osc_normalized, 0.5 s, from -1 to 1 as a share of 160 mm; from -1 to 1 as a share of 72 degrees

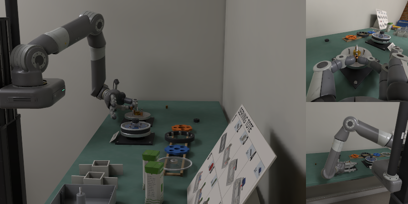R 444 273 64, 68 -72 -17, -73 -69 0, 4, tips 0 -16 158, 30 105 172, 0 11 160, -30 99 175. Base. Camera 640 -1629 519, -5 97 -22, 100 5 0

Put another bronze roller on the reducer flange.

[0.002, -0.001, -0.079, 0.006, 0.007, 0.000, 1.00, 0.000, 0.000, 0.000, 0.000, 0.000, 0.000, 0.000, 0.000, 0.000, 0.000, 0.000, 0.000, 0.000, 0.000, 0.000]
